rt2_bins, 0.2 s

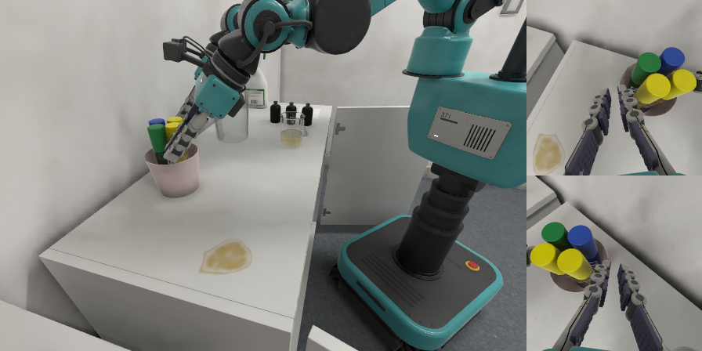R 826 -279 929, 65 -1 -76, -20 -97 -15, 14. L 861 -139 931, 57 -32 -76, -29 -94 18, 13. Camera 908 294 1123, -40 -75 -53, -88 48 -2

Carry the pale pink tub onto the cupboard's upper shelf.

0 136 133 119 129 128 131 225 131 120 119 128 128 131 226
